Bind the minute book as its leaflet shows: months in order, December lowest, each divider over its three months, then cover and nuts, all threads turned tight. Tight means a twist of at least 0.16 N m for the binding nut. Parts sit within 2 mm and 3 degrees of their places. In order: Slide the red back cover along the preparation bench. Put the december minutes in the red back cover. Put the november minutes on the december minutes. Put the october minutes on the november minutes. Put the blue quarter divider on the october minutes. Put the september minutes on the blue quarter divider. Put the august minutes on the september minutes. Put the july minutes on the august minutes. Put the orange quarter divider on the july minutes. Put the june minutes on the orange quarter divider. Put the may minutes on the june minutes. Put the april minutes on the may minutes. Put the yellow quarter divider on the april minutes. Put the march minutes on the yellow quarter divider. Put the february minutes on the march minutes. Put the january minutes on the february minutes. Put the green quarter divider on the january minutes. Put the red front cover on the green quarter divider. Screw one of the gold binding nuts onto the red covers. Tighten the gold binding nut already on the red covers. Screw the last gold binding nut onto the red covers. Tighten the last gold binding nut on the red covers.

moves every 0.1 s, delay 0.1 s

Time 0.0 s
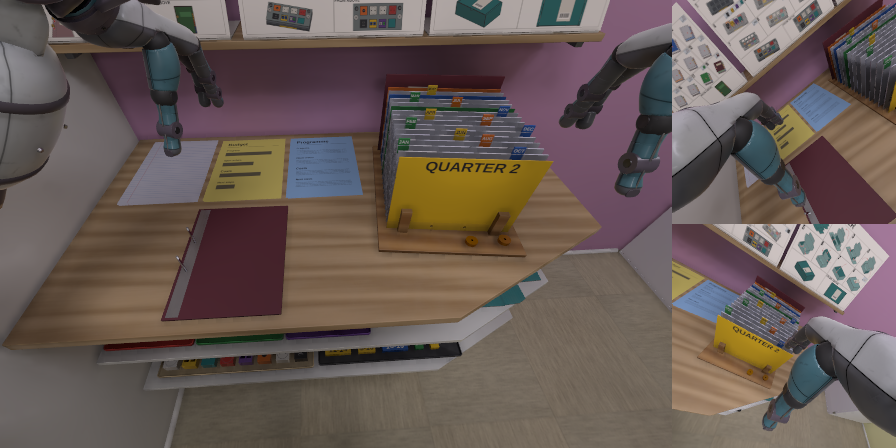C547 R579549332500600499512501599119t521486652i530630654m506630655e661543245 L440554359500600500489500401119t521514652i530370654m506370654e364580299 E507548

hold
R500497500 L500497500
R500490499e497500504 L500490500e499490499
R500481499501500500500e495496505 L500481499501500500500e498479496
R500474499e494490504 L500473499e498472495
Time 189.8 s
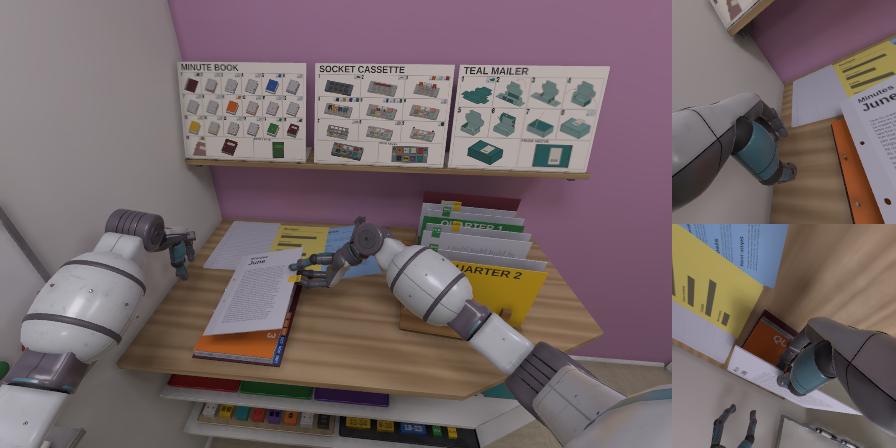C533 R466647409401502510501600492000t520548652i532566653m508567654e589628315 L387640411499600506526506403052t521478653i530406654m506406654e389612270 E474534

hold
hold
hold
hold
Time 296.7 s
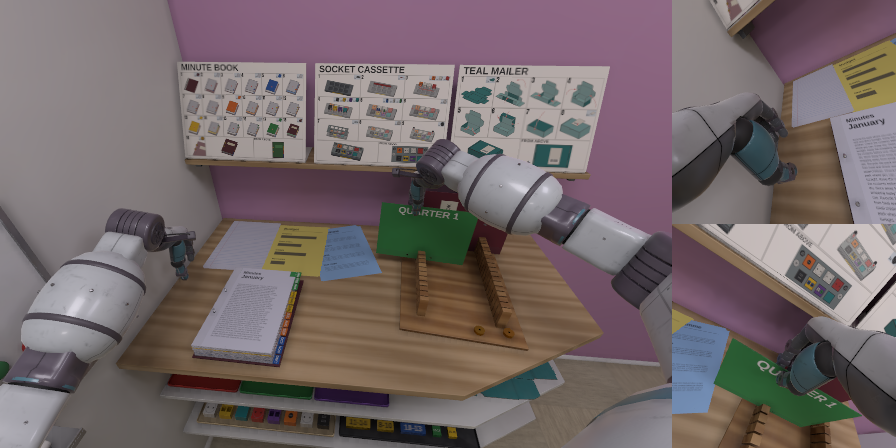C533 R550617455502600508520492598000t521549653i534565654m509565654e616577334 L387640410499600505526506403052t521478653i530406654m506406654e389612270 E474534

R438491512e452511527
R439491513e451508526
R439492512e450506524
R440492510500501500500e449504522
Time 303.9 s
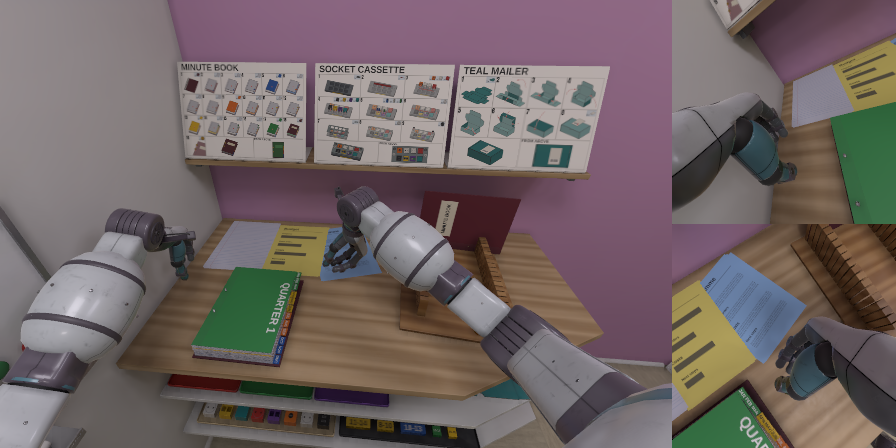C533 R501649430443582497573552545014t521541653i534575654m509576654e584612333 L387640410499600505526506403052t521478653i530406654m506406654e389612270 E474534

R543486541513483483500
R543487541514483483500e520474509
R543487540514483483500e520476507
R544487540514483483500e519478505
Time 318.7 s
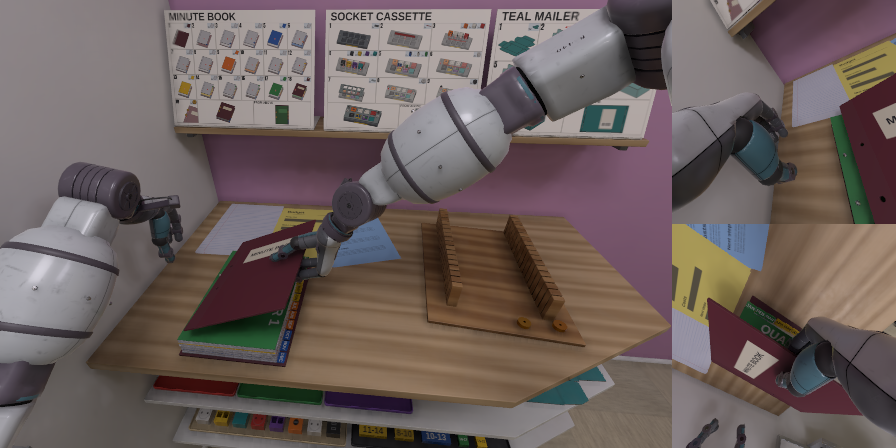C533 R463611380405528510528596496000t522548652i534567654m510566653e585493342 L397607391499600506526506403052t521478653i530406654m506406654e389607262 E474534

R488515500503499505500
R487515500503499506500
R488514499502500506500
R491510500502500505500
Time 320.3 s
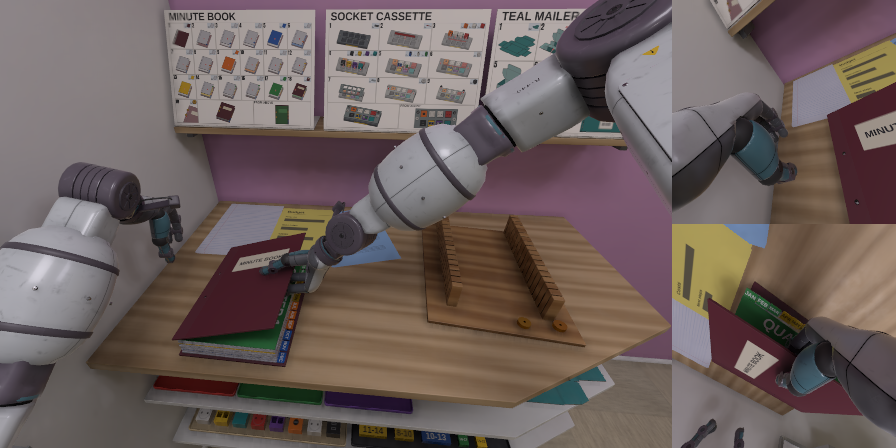C533 R457621381403521510521598500000t522548653i534567654m509566654e579503347 L397607391499600506526506403052t521478653i530406654m506406654e389607262 E474534

hold
hold
hold
R500500500500500498500t501520492i498494497m499493497
R500499500500500496500t500507498i499498499m500498499
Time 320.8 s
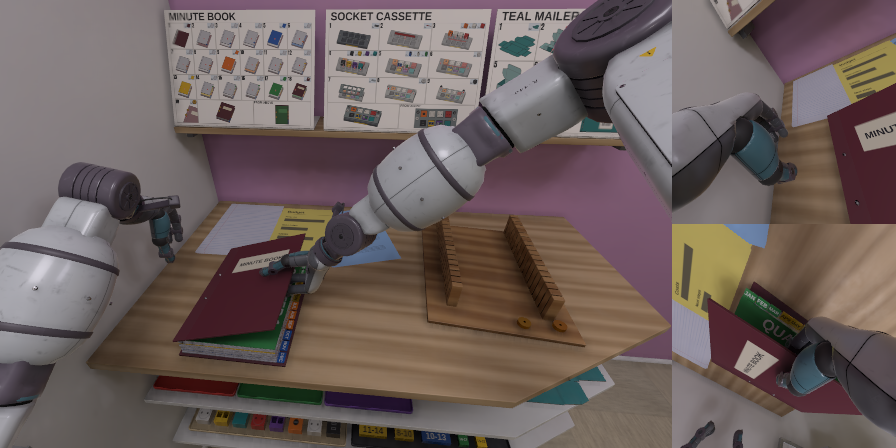C533 R457621381403521510521598500000t522548653i534567654m509566654e578502346 L397607391499600505526506403052t521478653i530406654m506406654e388607262 E474534

R499498500499500495500t500499500i500501500m501500500
R499499499499500495500m500501500
R502499499499500494500t500499500i500501500
R504500499499500493500i500501500m499501500
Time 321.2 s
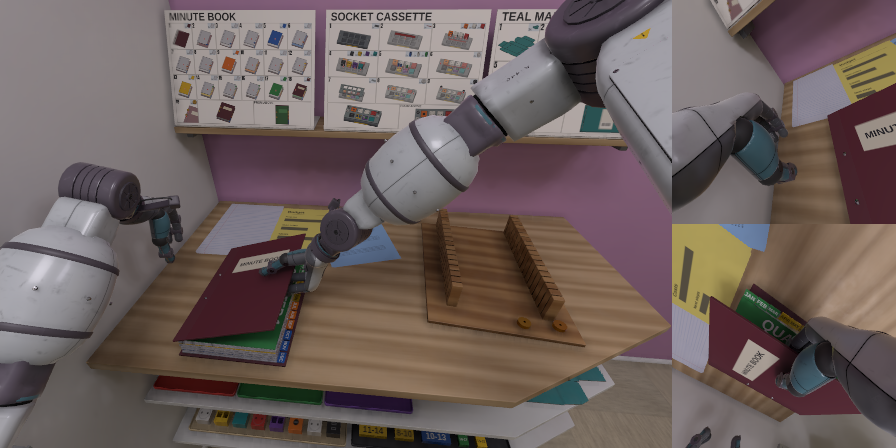C533 R457621380405529510529596499003t521546653i534569654m509569654e572496346 L397607391499600505526506403052t521478653i530406654m506406654e388607262 E474534

R508500499499500492500t500497500i500503500m500502500
R512501499500500492500t500495500i500505500m500506499
R516503498500500493500i500506500m500507499e496488495
R518505497499500493500i499505500m500506499e502493496
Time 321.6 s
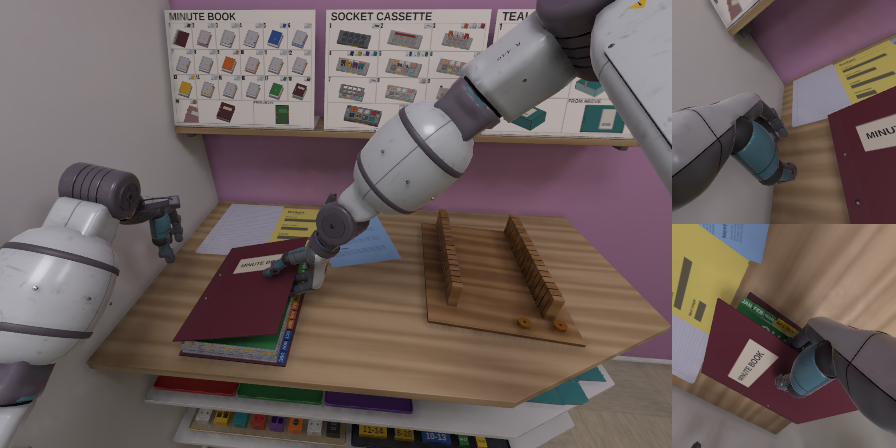C533 R461622380408538510538592499011t521543653i534574654m509573654e568489344 L397607391499600505526506403052t521478653i530406654m506406654e389607262 E474534

R520506497499500493500m501503500e503496497
R519505498499500494500
R519506498499500495500i500499500
R519506498500500496500i500498500
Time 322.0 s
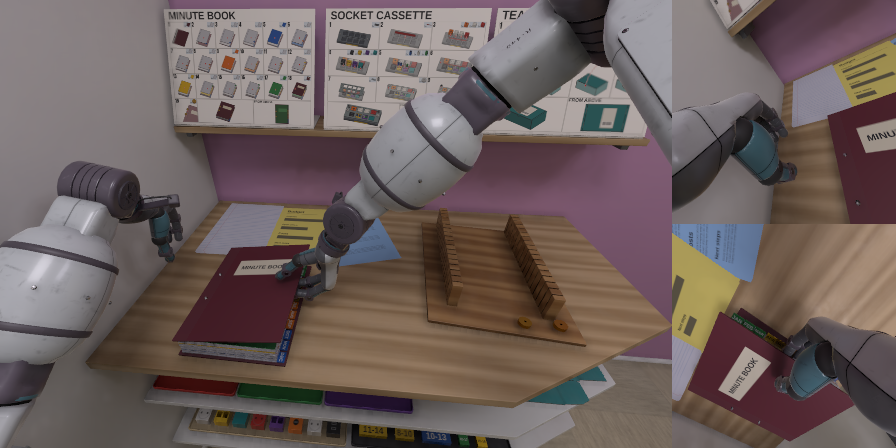C533 R469624379412546509546589497017t521541653i533578655m509578654e570487342 L397606391499600506526506403052t521478653i530406654m506406654e388606262 E474534

R520504498500500497500m500499501
R520502497500500497500i500497500m500498501
R519501497
R515500498
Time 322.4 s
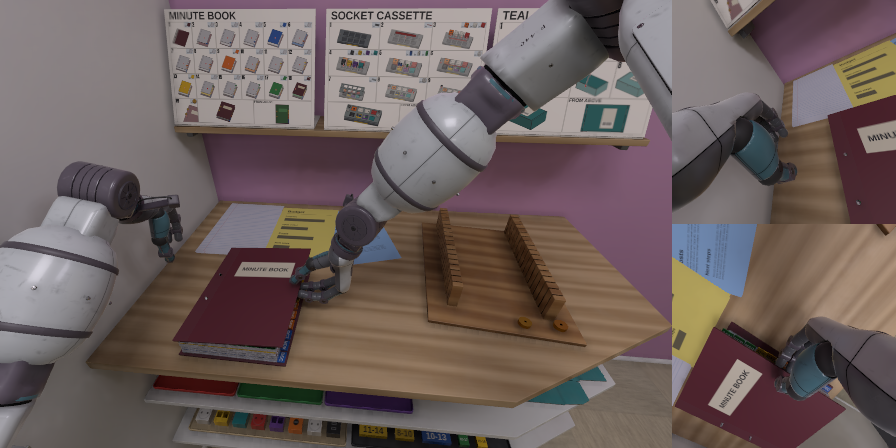C533 R478626378414550509550586498015t522541653i534576655m510577655e573485341 L397607391499600506526506403052t521478653i530406654m506406654e388606262 E474534

R509500499m500499500
hold
hold
hold
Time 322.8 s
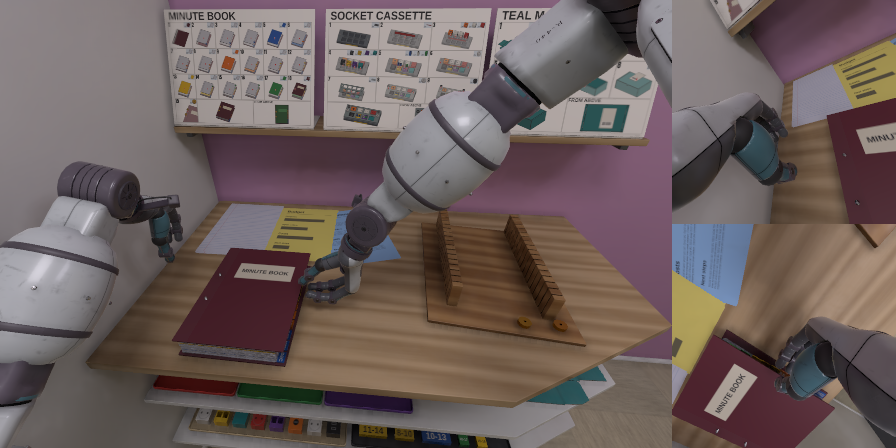C533 R481626377414550509550586498014t522541653i534575655m510576655e575485340 L397607391499600506526506403052t521478653i530406654m506406654e388606262 E474534

R499497500 L500497500
R500489501e505494498 L500488500e506494502
R500480501500500501500e507486497 L500478501501500501500e510485502
R500472501501500501500e507479495 L500469501e511477501
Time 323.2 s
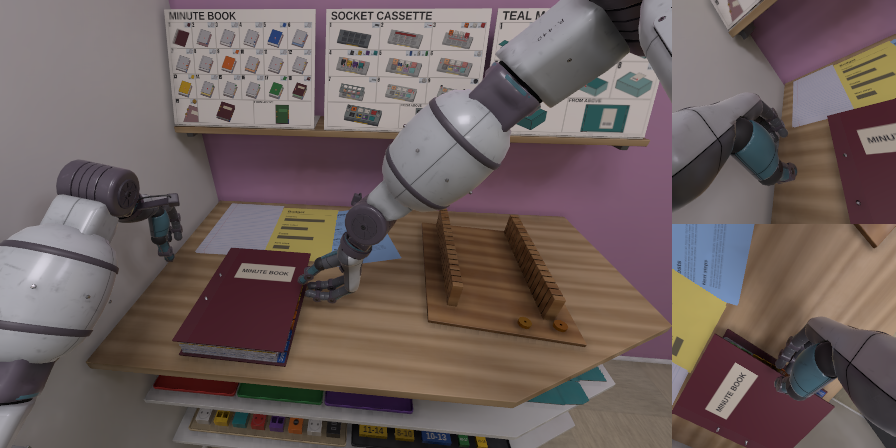C533 R480624379414550509550587498014t522541653i534575655m510576655e576485340 L396605392498600506526506404052t521478653i530406654m506406654e390607264 E474534

R500469500e507477494 L501467500e511474501
R499470501501500500500e507478494 L500470499501500500500e510474500
R499474501e505480494 L500474500e508473497
R500478500e504482495 L500478500e508473497
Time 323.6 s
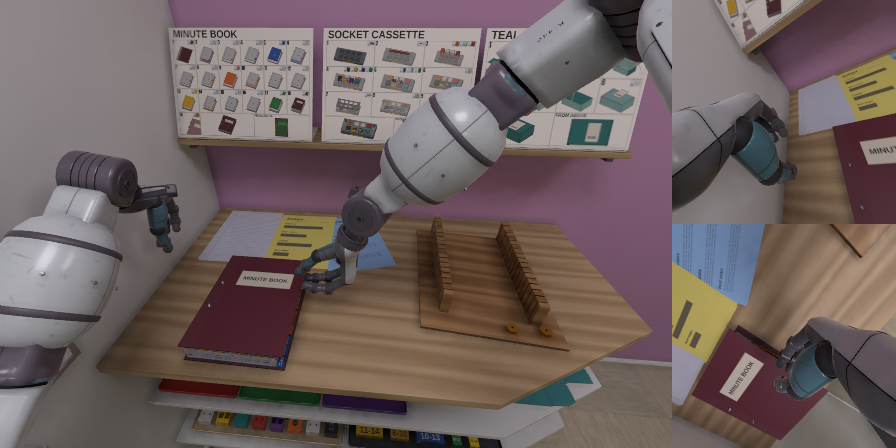C533 R478623384414549510550587499014t522541653i534575655m510576655e577486342 L394603397498600508525508404052t521478653i530406654m506406654e392606268 E474534

R500478500e504483494 L500477501e509472497
R500477500e505484493 L500477500e510472496
R501480500e505486493 L500480499e511472495
R501483499e505490493 L500483499e512473494
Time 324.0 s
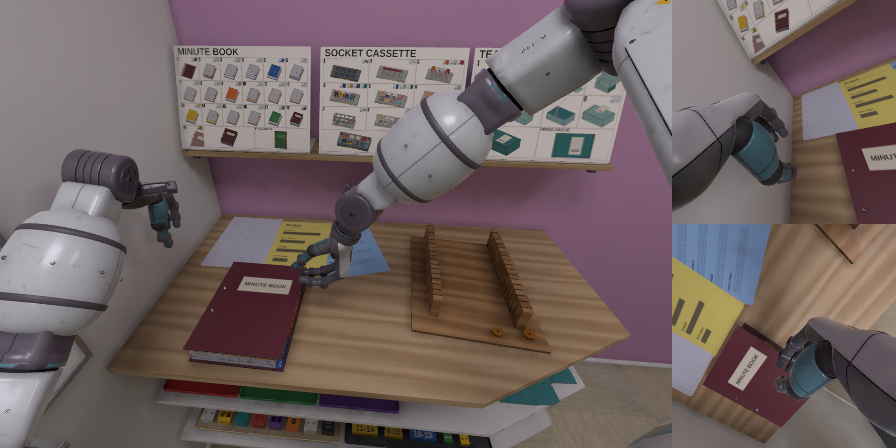C533 R474624390414549510550587499014t522541653i534575655m510576655e576490345 L391604403498600508525508404052t521478653i530406654m506406654e393605273 E474534

R501490499499500500500e504495494 L501493500499500500500e514475493
R502501498498500499500e501502497 L501505500498500500500e515483493
R501508498e499506500 L501511500498500499500e510495495
L500510500e504504498
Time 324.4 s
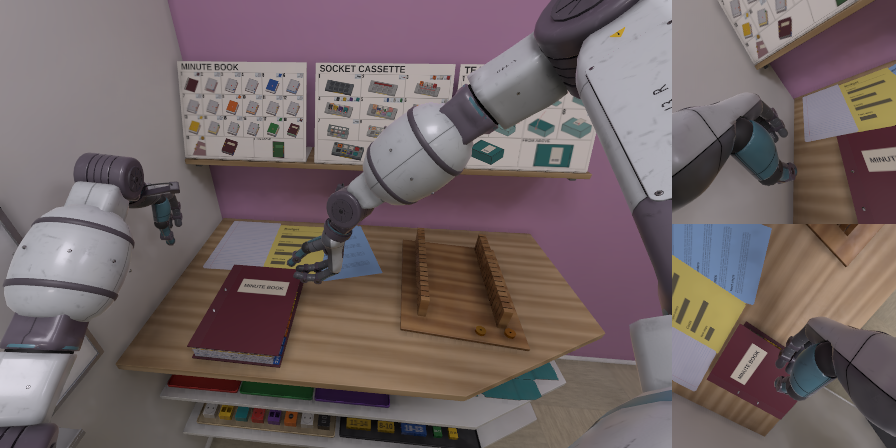C533 R470632398414550509550586497014t522541653i534575655m510576655e572500353 L387613412499600505525506403052t521478653i530406654m506406654e394607280 E474534

hold
hold
hold
Rt500499501i500502501m499499499
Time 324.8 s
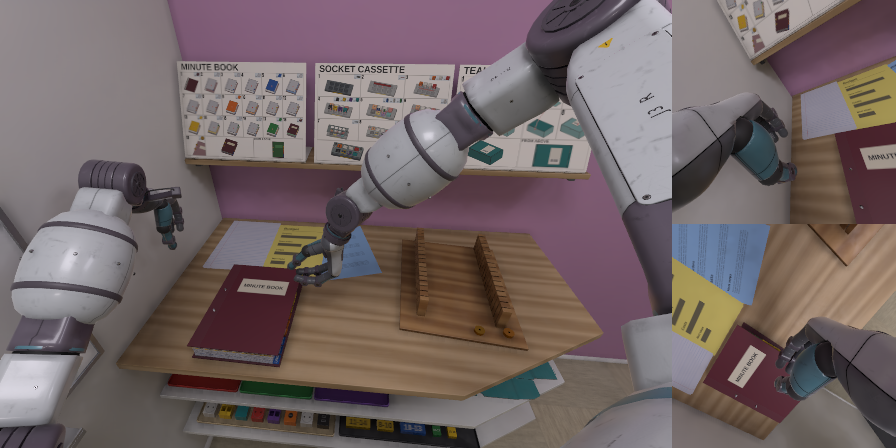C533 R471632397414550509550586498014t522541653i534575655m510576655e573500352 L387613411499600505525505403052t521478653i530406654m506406654e394607279 E474534

Rt499489503i499515503m499494496
Rt499470503i498534503m498479473
Rt500459500i491542499m499480454
Rt501458497i492537496m500489453
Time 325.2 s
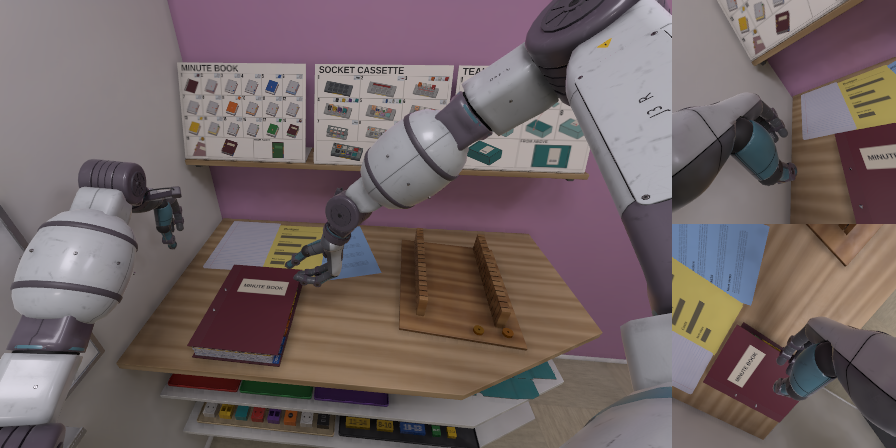C533 R471632397414550509550586497037t521522656i532599659m507560638e572500352 L387613411499600505525505403052t521478653i530406654m506406654e394607279 E474534

Rt501471496i493523495m501500467
Ri495511497m501500484
hold
Rm500499497 L500500500
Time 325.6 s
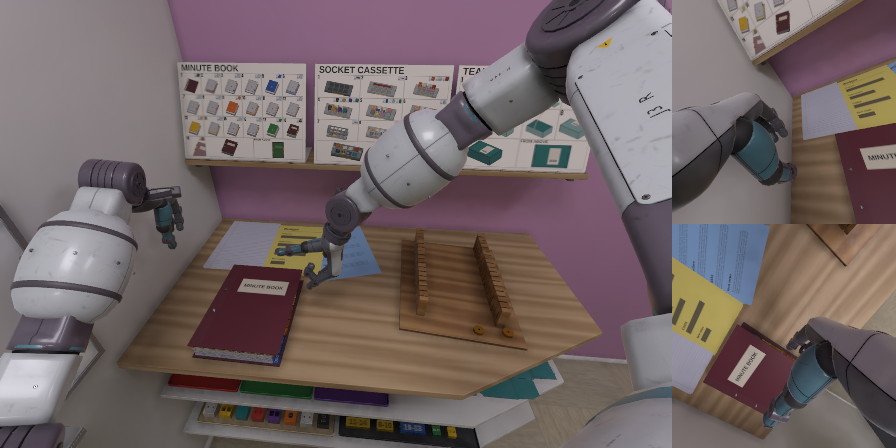C533 R471632397414550509550586497085t522487652i523629653m508555595e573500352 L387613411499600505525506403052t521478653i530406654m506406654e394607279 E474534

R505498503501498500500t500502501i499498501
R514494508504492500500t500506502i500494502
R522489512507487500500t500509501i500491502
R525486513509486500500t500511501i500490501
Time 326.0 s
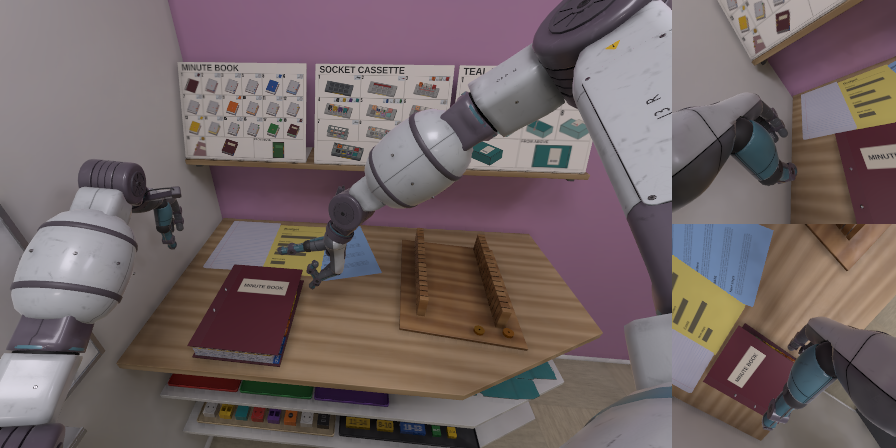C533 R475630399414550505550586504079t522490653i522624654m508554593e581502351 L387613411499600505525505403052t521478653i530406654m506406654e395607279 E474534

R520487510508488500500t500511500i500491500
R510493505t500510500i500494499
Rt500510500i500494499
Rt500510499i500492499
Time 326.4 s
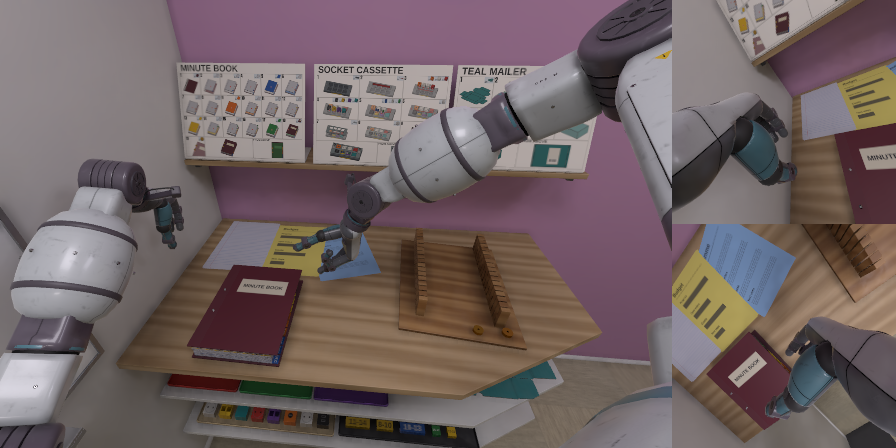C533 R481626402414550497549585518058t522505654i522612655m508554593e588504349 L387613411499600505525505403052t521478653i530406654m506406654e394607279 E474534

Rt500510495i500490496
Rt501510489i501490490
Rt502510485i502490486
Rt502507486i503491484
